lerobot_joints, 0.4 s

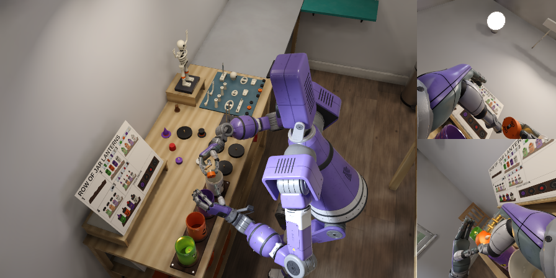R joints 53 25 -41 104 93 -46 30, 422 102 228, -49 84 -24, 86 50 0, 18, tips 15 24 124, 15 69 125, 7 45 63, -10 43 56. L joints -1 36 -17 117 52 46 40, 406 193 229, 73 -64 24, -48 -73 -49, 96, tips 15 9 124, 21 -103 125, 4 -103 125, -13 -103 122. Torso joints 437. Base. Camera 54 939 1552, 26 -59 -77, -94 -34 -6
{"right_j1.pos": 53.4, "right_j2.pos": 24.9, "right_j3.pos": -41.2, "right_j4.pos": 104.1, "right_j5.pos": 92.7, "right_j6.pos": -46.2, "right_j7.pos": 29.6, "right_grip.pos": 18, "right_thumb_x.pos": 15.5, "right_thumb_y.pos": 24.5, "right_thumb_z.pos": 124.1, "right_index_x.pos": 15.2, "right_index_y.pos": 69.4, "right_index_z.pos": 125.4, "right_middle_x.pos": 6.5, "right_middle_y.pos": 44.8, "right_middle_z.pos": 62.7, "right_ring_x.pos": -9.8, "right_ring_y.pos": 42.6, "right_ring_z.pos": 55.8, "left_j1.pos": -1.4, "left_j2.pos": 36.0, "left_j3.pos": -16.5, "left_j4.pos": 117.3, "left_j5.pos": 52.4, "left_j6.pos": 45.8, "left_j7.pos": 39.7, "left_grip.pos": 100, "left_thumb_x.pos": 15.4, "left_thumb_y.pos": 8.6, "left_thumb_z.pos": 124.2, "left_index_x.pos": 21.1, "left_index_y.pos": -103.3, "left_index_z.pos": 125.1, "left_middle_x.pos": 3.8, "left_middle_y.pos": -102.8, "left_middle_z.pos": 125.2, "left_ring_x.pos": -13.0, "left_ring_y.pos": -102.9, "left_ring_z.pos": 122.0, "t1.pos": 437.4, "forward.pos": 0.0, "left.pos": 0.0, "turn_left.pos": 0.0}

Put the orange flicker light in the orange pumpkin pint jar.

{"right_j1.pos": 53.4, "right_j2.pos": 24.9, "right_j3.pos": -41.2, "right_j4.pos": 104.1, "right_j5.pos": 92.7, "right_j6.pos": -46.2, "right_j7.pos": 29.6, "right_grip.pos": 2, "right_thumb_x.pos": 18.1, "right_thumb_y.pos": 53.0, "right_thumb_z.pos": 114.3, "right_index_x.pos": 19.3, "right_index_y.pos": 40.6, "right_index_z.pos": 114.5, "right_middle_x.pos": 6.5, "right_middle_y.pos": 44.8, "right_middle_z.pos": 62.6, "right_ring_x.pos": -9.8, "right_ring_y.pos": 41.7, "right_ring_z.pos": 56.3, "left_j1.pos": -2.3, "left_j2.pos": 36.8, "left_j3.pos": -16.4, "left_j4.pos": 116.6, "left_j5.pos": 52.0, "left_j6.pos": 47.3, "left_j7.pos": 41.0, "left_grip.pos": 100, "left_thumb_x.pos": 15.2, "left_thumb_y.pos": 9.0, "left_thumb_z.pos": 124.0, "left_index_x.pos": 21.1, "left_index_y.pos": -103.4, "left_index_z.pos": 125.2, "left_middle_x.pos": 3.8, "left_middle_y.pos": -103.0, "left_middle_z.pos": 125.2, "left_ring_x.pos": -12.9, "left_ring_y.pos": -102.8, "left_ring_z.pos": 122.0, "t1.pos": 437.4, "forward.pos": 0.0, "left.pos": 0.1, "turn_left.pos": 0.0}
